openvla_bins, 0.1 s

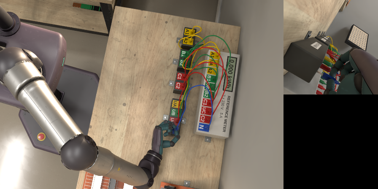R 138 127 1338, 90 -37 25, -43 -87 24, 0, tips 18 38 105, 19 56 108, 6 45 62, -10 43 56, -22 41 51. Base. Camera 1435, -2 -20 -98

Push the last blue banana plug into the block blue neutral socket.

128 128 130 128 128 128 0 128 128 128 128 128 128 128 128 128 128 128 128 128 128 128 128 128 128
